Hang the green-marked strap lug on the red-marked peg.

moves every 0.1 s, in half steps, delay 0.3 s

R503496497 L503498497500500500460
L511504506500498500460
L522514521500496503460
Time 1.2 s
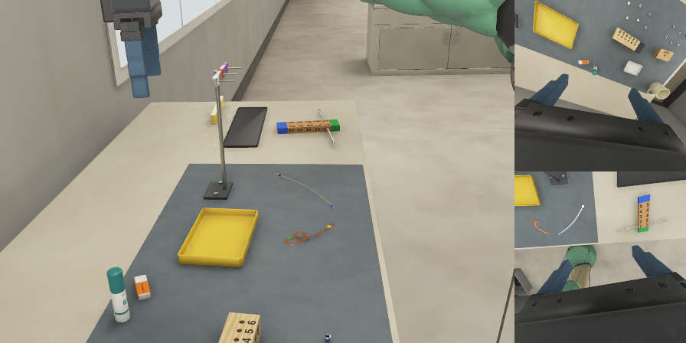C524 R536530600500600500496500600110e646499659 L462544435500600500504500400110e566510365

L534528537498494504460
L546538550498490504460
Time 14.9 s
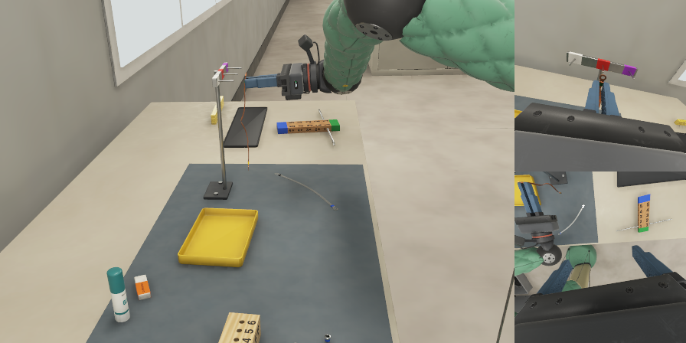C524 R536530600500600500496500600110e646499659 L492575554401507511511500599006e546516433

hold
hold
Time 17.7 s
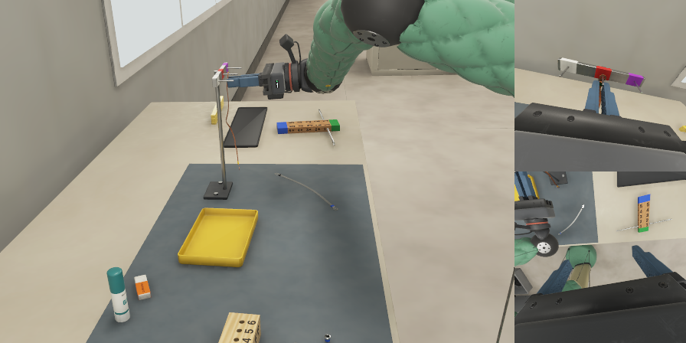C524 R536530600500600500496500600110e646499659 L482574555401507511511500599006e545518433

hold
hold
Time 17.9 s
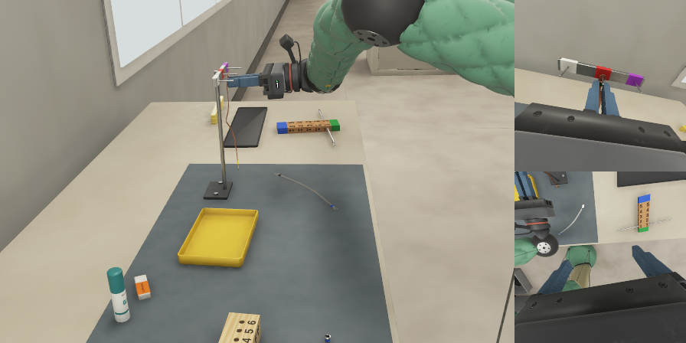C524 R536530600500600500496500600110e646499659 L482574555401507511511500599006e545518433

hold
L503496497500500500524
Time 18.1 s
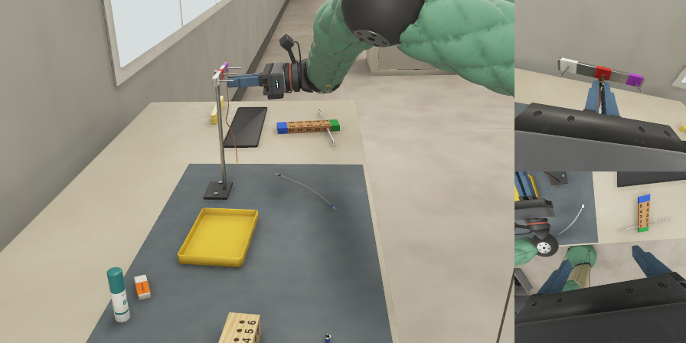C524 R536530600500600500496500600110e646499659 L482574555401507511511500599006e545518433

hold
hold
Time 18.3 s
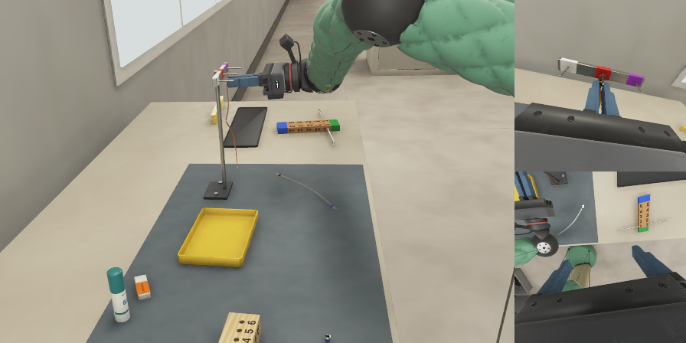C524 R536530600500600500496500600110e646499659 L482574555401507511511500599006e545518433

hold
hold
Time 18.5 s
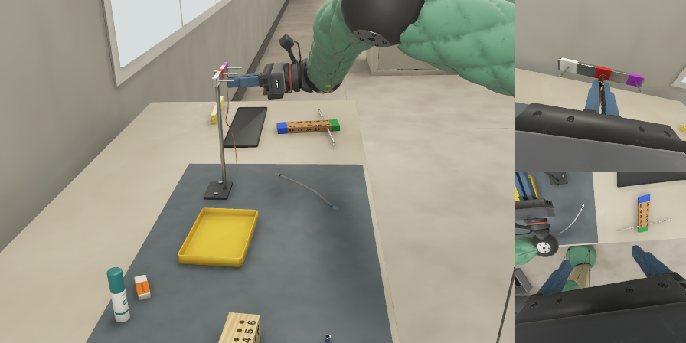C524 R536530600500600500496500600110e646499659 L482574555401507511511501599019e546518433

hold
hold
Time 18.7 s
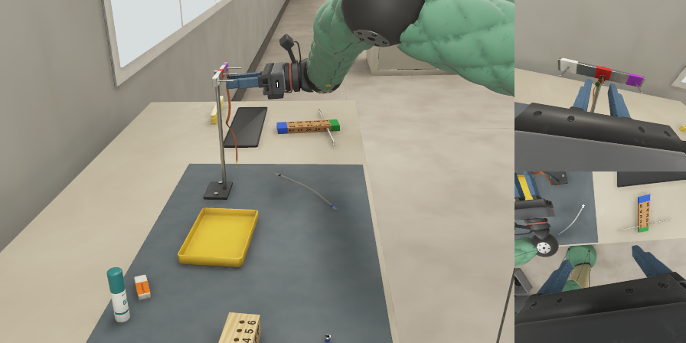C524 R536530600500600500496500600110e646499659 L482574555401507511511501599030e546518433

L519498496
L538498494e500500508
